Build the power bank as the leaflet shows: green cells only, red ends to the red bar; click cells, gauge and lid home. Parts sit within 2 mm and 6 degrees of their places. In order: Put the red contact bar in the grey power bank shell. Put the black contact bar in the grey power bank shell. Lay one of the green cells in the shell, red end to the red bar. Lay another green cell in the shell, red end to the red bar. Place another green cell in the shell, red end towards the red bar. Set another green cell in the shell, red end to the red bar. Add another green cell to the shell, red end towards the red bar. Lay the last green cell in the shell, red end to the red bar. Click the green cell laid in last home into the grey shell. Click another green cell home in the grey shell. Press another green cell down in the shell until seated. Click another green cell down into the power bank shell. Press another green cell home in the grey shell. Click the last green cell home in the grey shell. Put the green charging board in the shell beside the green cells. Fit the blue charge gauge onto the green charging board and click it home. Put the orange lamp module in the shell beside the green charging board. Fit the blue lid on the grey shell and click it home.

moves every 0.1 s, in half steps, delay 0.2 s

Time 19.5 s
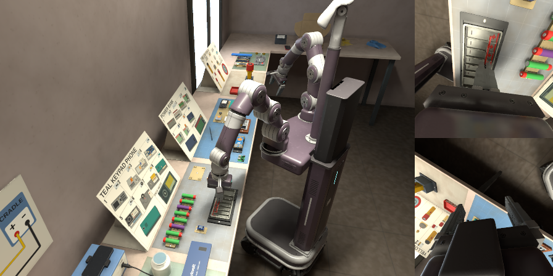C534 R602718712487592537534539415094e627619641 L505740484500600500403500523002e537628515

hold
hold
L487502500504500499500
L477506501509498499500
L477510501509498499500
L482512499506500500500
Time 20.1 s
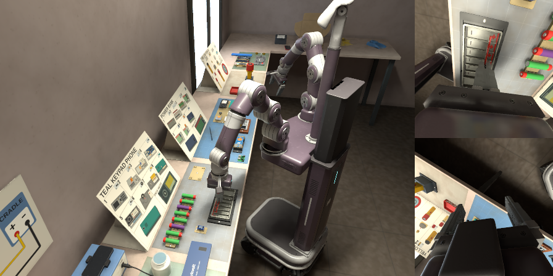C534 R603719712487592537534539415094e627619641 L503740484501600502403500523002e535630513

L492510500
L497510501502500501500
L496506499
L492502493
L494502494497500501500
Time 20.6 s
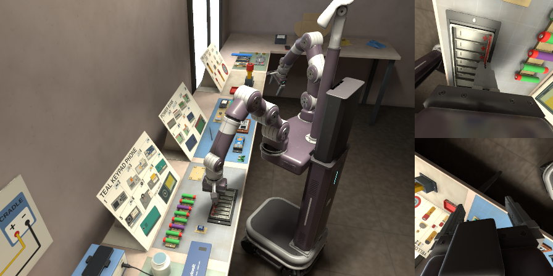C534 R602719712487592537534539415094e627619641 L500743484501600507403500522002e532634511

L497504497493500502500
L497508497491500503500
L498510499491500503500
L500508500
L500506500497500501500
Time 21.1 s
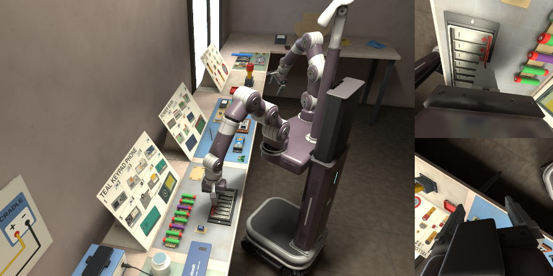C534 R603719712487592537534539415094e627619641 L499745483501600503403500522002e531634512

hold
hold
hold
L500500500500500500514
hold
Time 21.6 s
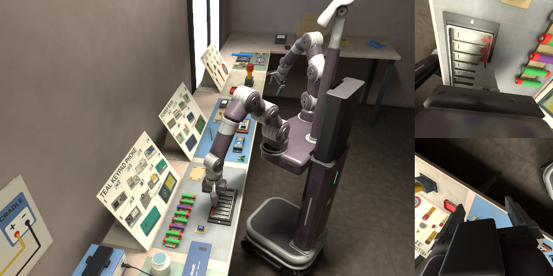C534 R603719712487592537534539415094e627619641 L499746483500600500403500522002e531634512

hold
L502498501
L502484501499500502500
L501456503
L490438520493498510508
L469432547482496524500
